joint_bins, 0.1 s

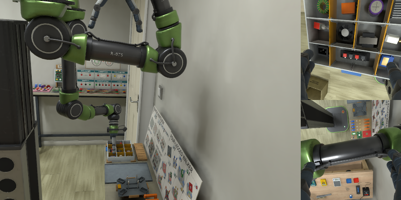R joints -4 76 129 -3 115 2, 274 -203 1619, 0 0 -100, 100 0 0, 126, tips 0 -75 146, 12 74 147, -12 74 147. L joints 45 -7 88 20 -100 45, 313 427 870, 2 21 -98, 0 -98 -21, 126, tips 0 75 145, 12 -74 146, -12 -74 147. Torso joints 829. Base. Camera 235 -981 1625, 20 93 -30, 98 -18 8

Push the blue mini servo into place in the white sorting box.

128 128 128 128 128 128 255 128 128 128 128 128 128 128 128 128 128 129 124 128 131 127 255 128 128 128 128 128 128 128 128 128 128 128 128 128
